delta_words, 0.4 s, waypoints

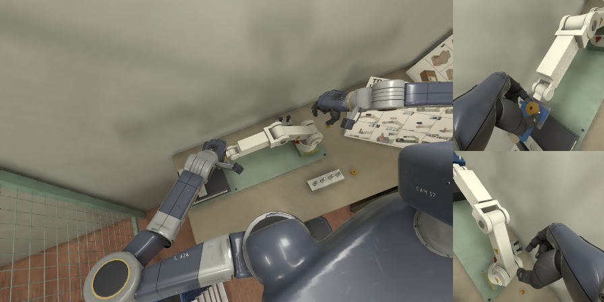R 248 702 413, 0 100 0, -71 0 71, 21, tips 15 22 124, 15 72 126, 7 43 74, -10 40 66, -22 39 60. L -111 761 303, 0 100 0, -18 0 -98, 11, tips 15 -28 124, 15 -63 125, 6 -45 63, -11 -42 56, -22 -42 51. Base. Camera 1065, -12 91 40, 99 13 0

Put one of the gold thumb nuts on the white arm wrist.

R right 1 away 1 close 1t500500500i500500500m500500498r500500500l500500500 L left 4 down 8 away 1 tipaway 0 close 11t501486496i502515495m500500500r501501501l501501501 B500500500
